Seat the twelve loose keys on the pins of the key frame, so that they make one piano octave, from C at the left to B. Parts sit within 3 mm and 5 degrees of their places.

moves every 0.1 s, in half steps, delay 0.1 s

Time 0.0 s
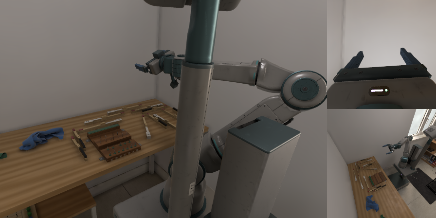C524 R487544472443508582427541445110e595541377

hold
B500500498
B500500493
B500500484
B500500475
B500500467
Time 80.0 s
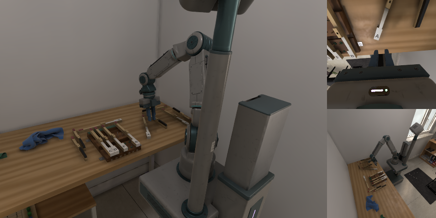C524 R494635509513598485578499562018e542526472

R557500600528500522500
R557498600528498522500e553502495
R557498600530498523500e559508501
R557498600529500525500e559512508
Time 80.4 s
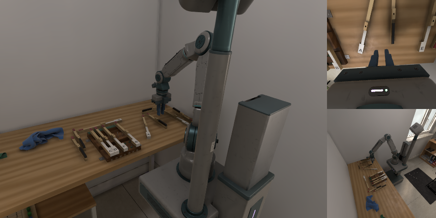C524 R506635530497600505578499563018e551526470

R557498600528500524500e561518513
R557500600528498522500e567526519
R559504600528498522500
R559508600528500524500
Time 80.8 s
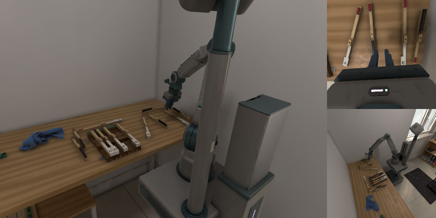C524 R518635551480595525577500564018e565530473

R554518590523500520500
R545528573516500514500
R527536545510500508500
R512536521
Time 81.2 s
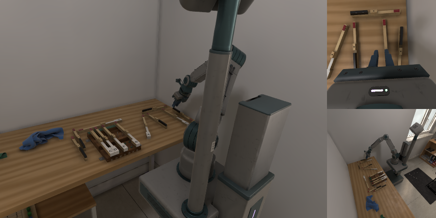C524 R529639570467586539577500564018e580540480

R502526507502500501500
hold
hold
R501500498
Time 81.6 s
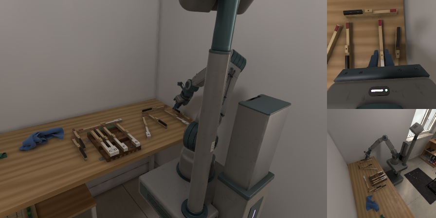C524 R530644573466585540576500564018e582545484

hold
hold
hold
R502522494500500500510
R503544491
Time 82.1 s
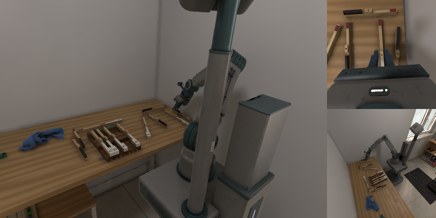C524 R531644572466585541577500564018e582544483

R503552492
R501542496500502500500
R501532498
R500522500
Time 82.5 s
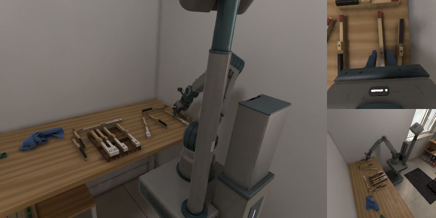C524 R531654571466585541577500564028e581548487

hold
hold
R500500500
hold
R500500500500500500472
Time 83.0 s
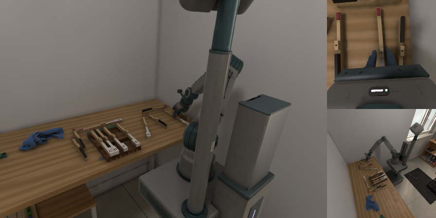C524 R531656571466585541577500564028e581549488

hold
hold
hold
R500496500
R500476500
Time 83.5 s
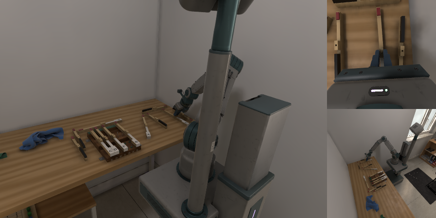C524 R531656571466585541577500564011e581549488

R498450499
R492426491
R479416480
R459426460
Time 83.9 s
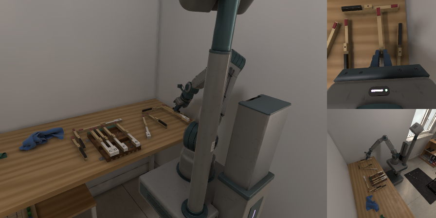C524 R530645570466585541577500564011e581544484

R439442443
R429462431
R424478425
R422492425
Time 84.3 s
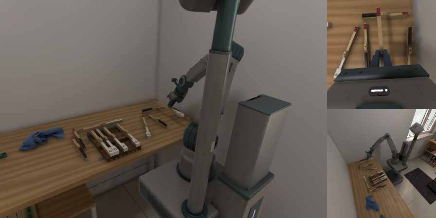C524 R518634558466585541577500563011e573532474

R420496424
R421500422
R423500423
R422500425
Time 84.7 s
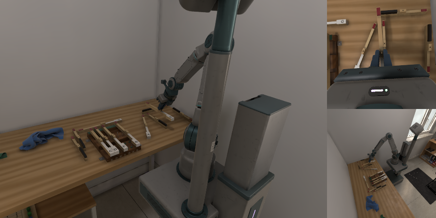C524 R501633542466585541577500563011e559524466

R422500425
R424500425
R427500428500502500500
R437500438
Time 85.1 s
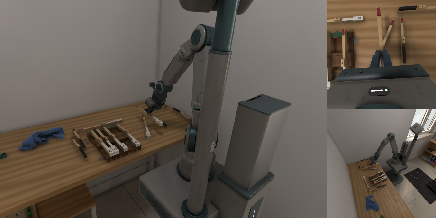C524 R486633526466585541577500563011e543519457

R445500445
R451502451
R450500453e464498469
R450500453
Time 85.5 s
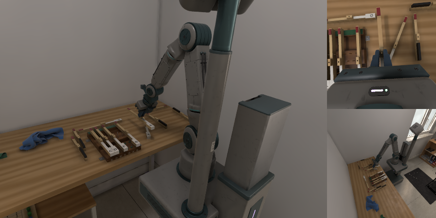C524 R475633515467584542578500562011e531517447

R454500455
R453500452
R451500451
R449500451
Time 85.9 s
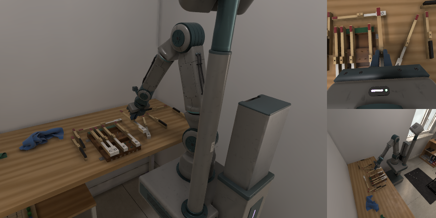C524 R465633506467584542578500563011e524516440

R446500448
R439502439e463506460
R431504430500500500500e460508457
R429508431e457512458
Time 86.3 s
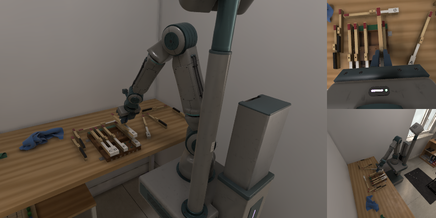C524 R453633494467585542578500562011e516517432

R435512437
R452518454
R472522471
R487520487
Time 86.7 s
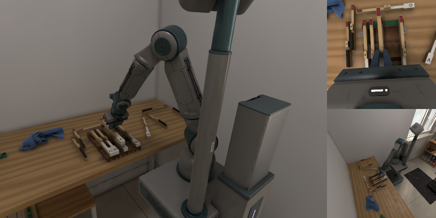C524 R441637482467584542578500562011e507520424

hold
R501502498
hold
hold
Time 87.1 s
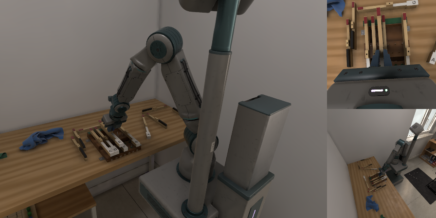C524 R440638481466584542578500562011e504521421

R500500500500502500500
hold
hold
R501508503501500498500
R501516503499502497500
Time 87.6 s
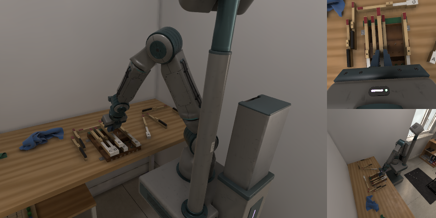C524 R440638481467584542579500562011e504522421

R499520502
R500518500
R501516498
R500518500
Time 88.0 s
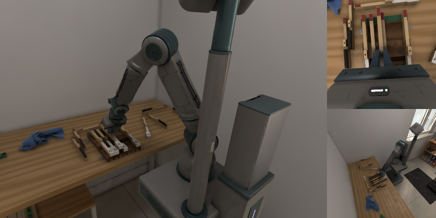C524 R440642482468585542579500561011e500523420

R502514501
R500512500
hold
hold
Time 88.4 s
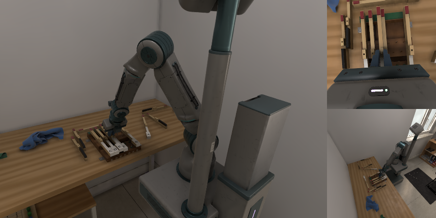C524 R440645482468585542579500561011e496525419

hold
hold
R500500500500500500510
R500500500500500500507
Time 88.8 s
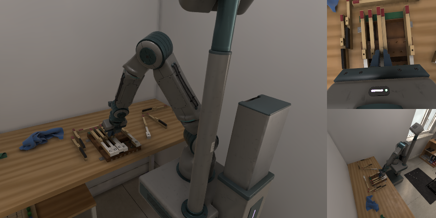C524 R440645482468585542579500561013e496526419

hold
hold
R502486501
R502462501
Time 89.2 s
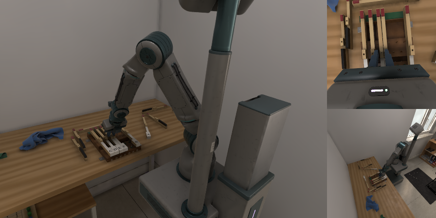C524 R440645482468585542579500561018e496526419

R495450513500496500500
R482456534500486500500
R476470547500476500500
R476484545500470500500
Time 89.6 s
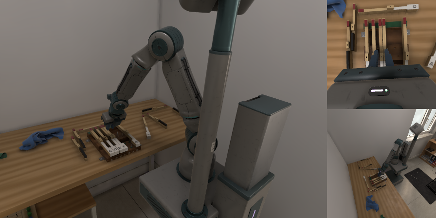C524 R438637486466585540575499566018e505521427

R481492536500468500500
R481496531499470502500e523504569
R483494532499470502500e525506570
R483496532499468502500e530512580
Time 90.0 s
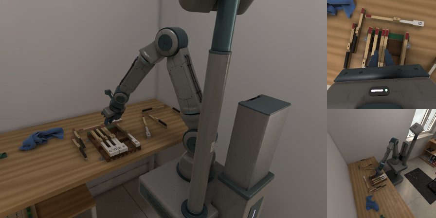C524 R434635493458585531559500581018e510521442

R481498536502466501500e536518591
R481498536502466501500e541526597
R479498537499464502500e544534600
R480498540499462502500e547542603
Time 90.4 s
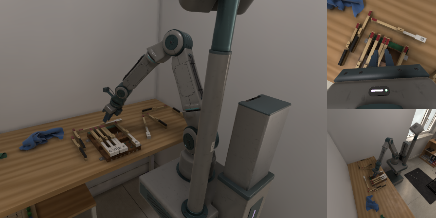C524 R430635500452585521538499593018e517524460

R480498540499462502500e545550602
R480496540499462502500e543558597
R481498538499462502500
R481500538499462502500
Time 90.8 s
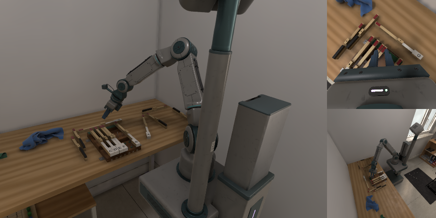C524 R425634508447585506511500599018e525534481

R481502538499462502500
R482504540499462502500
R483504538502462501500
R483506538502464501500
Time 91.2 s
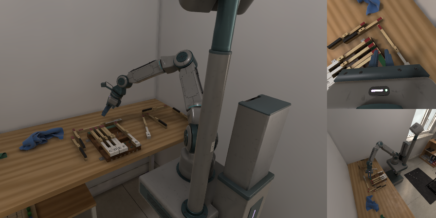C524 R421635517447584491483500599018e530550497

R481508536499464502500
R483512538499462502500
R483514538500462500500
R483520537500464500500
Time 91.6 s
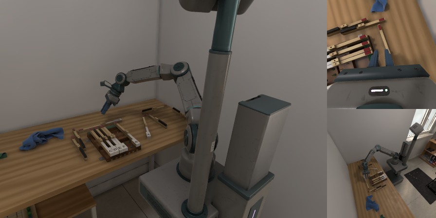C524 R418637524451584477457500590018e527565507

R486528529500468500500
R492536523500476500500
R496540511500484500500
R499534504
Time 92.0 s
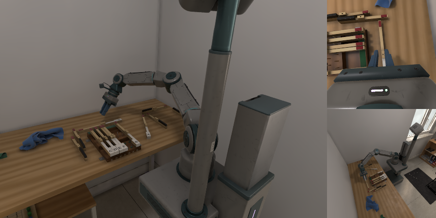C524 R415643530457584467439500579018e518579510

R500520500
hold
hold
R500500500
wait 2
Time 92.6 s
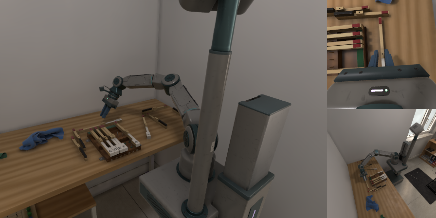C524 R415647530458584466438500578018e517582511

R501522503500500500510
R501542504
R501550503e501532509
R500542500
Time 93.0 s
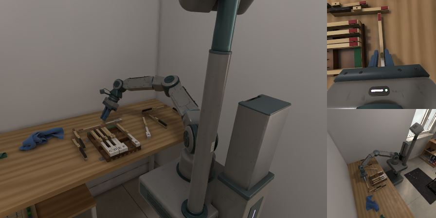C524 R415652531458584466438501578018e517585511

R500530500
R499522502502500501500
R500510500
hold
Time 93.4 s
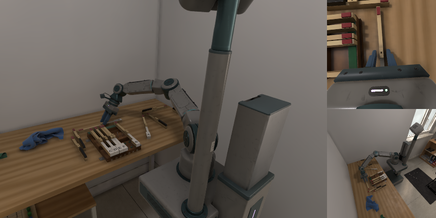C524 R415658531458584466438500578028e517589512

R500500500
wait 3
R500500500500500500472
hold
hold
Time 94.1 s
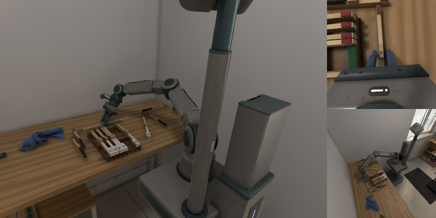C524 R415658531458584466438500578027e517589512

hold
R500486500
R500462500
R504436495500504500500
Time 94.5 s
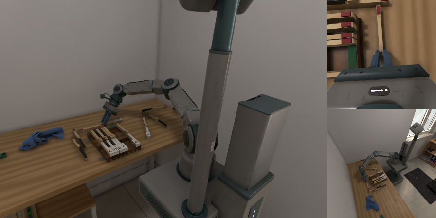C524 R415658531458584466438500578012e517589512

R509420486500508500500
R513424479500518500500
R517446474500528500500
R519466470497534501500
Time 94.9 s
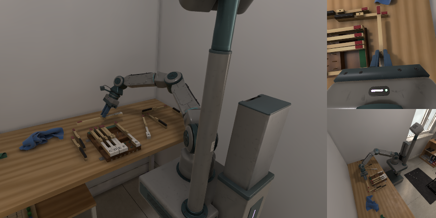C524 R417643528455584470443499582012e521577510

R521476469497538501500
R521482469500538500500
R522486467500538500500e529430464
R522488467498538499500
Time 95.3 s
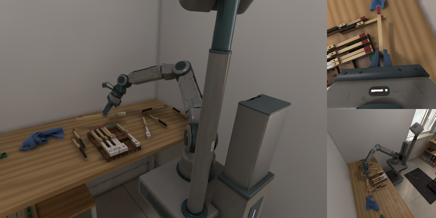C524 R421638522448584482467500594012e531562505

R526492469498538499500
R524494466500538500500
R525496464501538498500
R525498464501536498500
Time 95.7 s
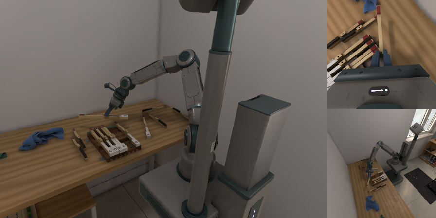C524 R426636516445584497495500600012e533547495

R524500466500536500500
R526500467498538499500
R527500465498538499500
R527502465501538498500
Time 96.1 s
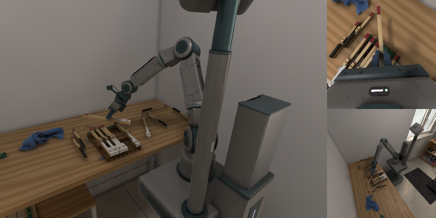C524 R431636509447584512522500598012e528532478

R529502465501538498500
R526500469501536498500
R524500472500532500500
R521502476500528500500
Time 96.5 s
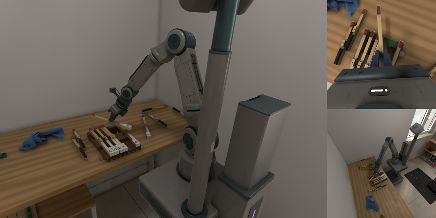C524 R437636502452584526548500588012e518523457

R520504477501526498500
R519504477501524498500
R521502476501524498500
R524504474500526500500
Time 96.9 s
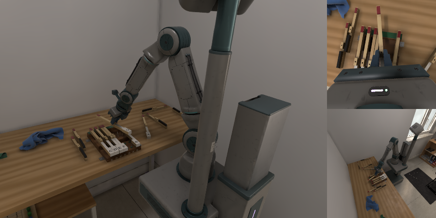C524 R441636497458584535564500577012e511520441

R523506470500526500500
R523510470501524498500
R522514474501516498500
R518520479502508501500
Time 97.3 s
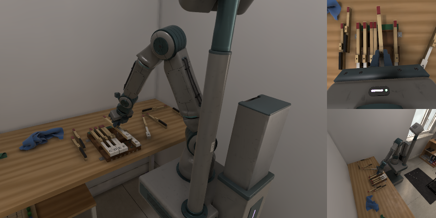C524 R446637491465584541577500564012e506520426

R510516489
R501508496500502500500
hold
R500502500
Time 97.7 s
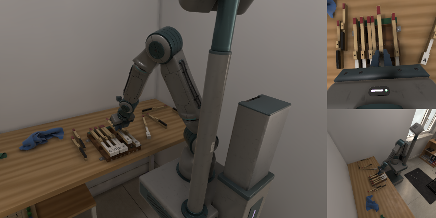C524 R448640488466584543579500561012e503522421

hold
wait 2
R500506500500498500500
R500514500502498501500
R500518500503498499500
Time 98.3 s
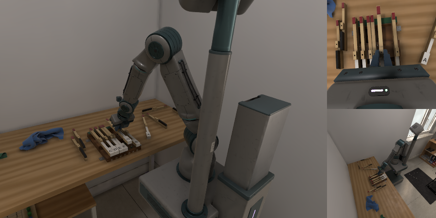C524 R448641488466584543579500561012e503522422

R501518498
R500518500
R500518500
R500516500
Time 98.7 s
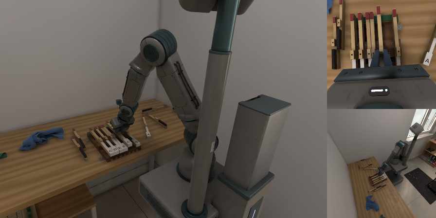C524 R448645488466583544578499562012e499524421

R500516500
R500514500
R500510500
R502506501
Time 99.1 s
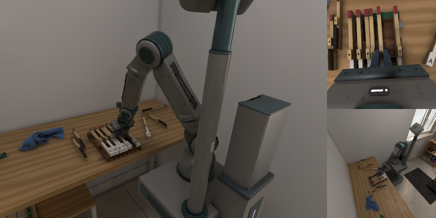C524 R448648488466583544578499562012e495526422

hold
hold
R500500500500500500510
R500500500500500500507
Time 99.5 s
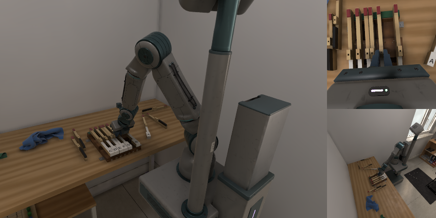C524 R448649488466583544579499562012e495526422

R500496500
R500478500
R503454503
R514440520500504500500
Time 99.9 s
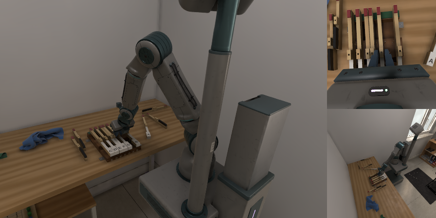C524 R448647488466583544579499562019e496525422

R528440541498508499500
R544456564498514499500
R557474579498520499500
R564488585498524499500
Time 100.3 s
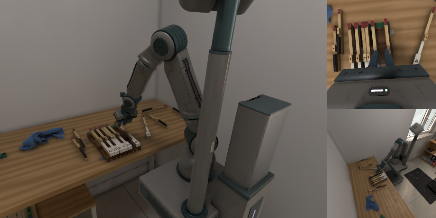C524 R454636495469584545582500558019e508520426

R565494588496524499500
R566498586496524499500
R563502587496522499500
R563512587497522497500
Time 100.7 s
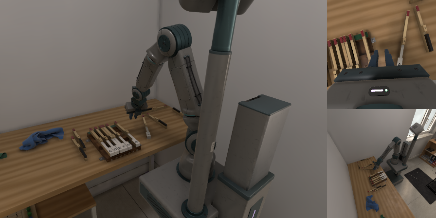C524 R467634513477585547590500543019e512519436

R563520587498522499500
R554534571498520499500
R541542552498516499500
R522544529500510500500
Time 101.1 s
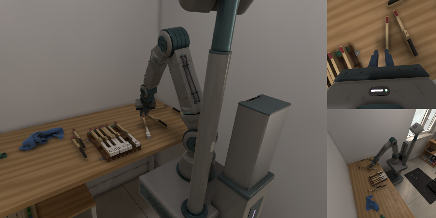C524 R480638530486586548596500528019e511522448

R508540509500506500500
R502524501500502500500
R500510500
hold
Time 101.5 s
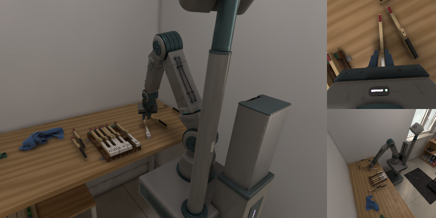C524 R482646534488587548597500523019e507526454

hold
hold
R500500500
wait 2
R503522499500502500510
R503542497
